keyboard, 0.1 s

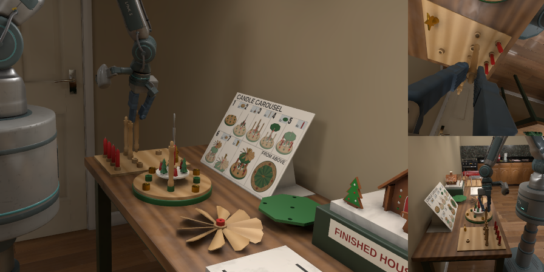R -228 303 1377, -18 95 26, -84 -1 -54, 16. Base. Camera 481, 1 25 97, 100 -5 0

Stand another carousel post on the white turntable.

> d8 r5 s21 e1 x7
